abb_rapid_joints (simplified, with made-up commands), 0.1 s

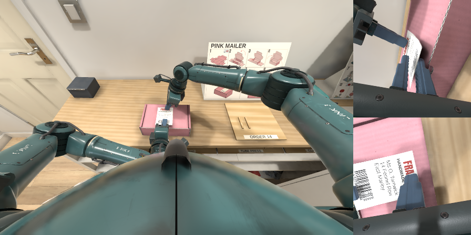R joints 77 11 -94 69 91 -62 -33, 520 44 905, 2 34 -94, 100 -2 1, 0. L joints 52 25 -109 117 -27 -96 14, 423 51 908, 95 -3 -31, -31 2 -95, 13. Torso joints 451. Base. Head 0 53. Camera 102 0 1371, 61 0 -80, 0 -100 0
T_ROB_R: MoveAbsJ [77.3,11.2,-94.0,69.0,91.1,-62.3,-33.3], v10, fine, tool0;
T_ROB_R: g_MoveTo 0.0;
T_ROB_L: MoveAbsJ [52.5,25.3,-108.6,116.8,-27.0,-96.2,13.5], v10, fine, tool0;
T_ROB_L: g_MoveTo 12.6;
Set_torso [451.4];
Set_base [0.0,0.0,0.0];
Set_head [-0.1,52.8];

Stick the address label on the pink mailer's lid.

T_ROB_R: MoveAbsJ [76.6,10.9,-94.4,68.2,91.0,-62.1,-33.8], v60, fine, tool0;
T_ROB_R: g_MoveTo 0.5;
T_ROB_L: MoveAbsJ [52.6,25.4,-108.5,116.8,-26.8,-96.1,13.5], v10, fine, tool0;
T_ROB_L: g_MoveTo 14.2;
Set_head [-0.2,52.7];
